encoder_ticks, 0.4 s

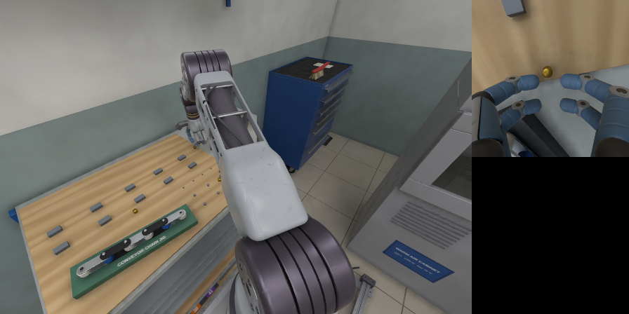R joints 27 63 60 0 56 -16, 912 -330 32, 1 -1 -100, 98 -19 1, 25, tips 18 -20 130, 18 20 131, -18 20 131, -18 -20 131. Torso joints 464. Base. Camera 242 127 604, 51 -57 -65, -74 -67 0
2352,2768,2734,2047,2683,1869,25,18,-20,130,18,20,131,-18,20,131,-18,-20,131,464,0,0,2048

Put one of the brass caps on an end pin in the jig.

2350,2780,2740,2047,2665,1871,20,18,-17,130,18,17,131,-18,17,131,-18,-17,131,464,0,0,2048
